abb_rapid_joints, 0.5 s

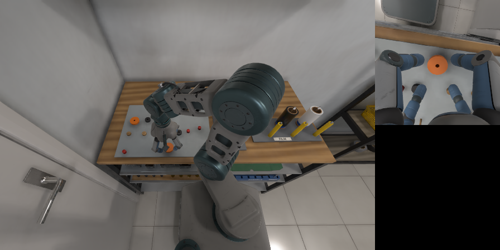R joints -29 -27 -11 141 0 50 0, 334 269 82, 0 0 -100, 56 83 0, 73, tips 0 -46 157, 46 0 158, 0 46 158, -46 0 158. Torso joints 545. Base. Head 2 55. Camera 12 166 687, 57 2 -82, 3 -100 0
MoveAbsJ [-28.6,-27.1,-10.6,141.0,-0.2,49.6,-0.3], vmax, fine, tool0;
g_MoveTo 72.5;
Set_thumb [0.0,-45.9,157.2];
Set_index [46.2,0.0,157.6];
Set_middle [0.0,45.6,157.7];
Set_ring [-46.0,0.0,157.8];
Set_torso [545.4];
Set_base [0.0,0.0,0.0];
Set_head [1.9,55.0];

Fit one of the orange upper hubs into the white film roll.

MoveAbsJ [-28.8,-26.8,-4.3,144.1,-0.2,40.1,-0.5], vmax, fine, tool0;
g_MoveTo 58.7;
Set_thumb [0.0,-39.1,158.2];
Set_index [38.2,0.0,157.6];
Set_middle [0.0,36.0,157.7];
Set_ring [-36.4,0.0,157.7];
Set_base [-0.2,0.0,0.0];
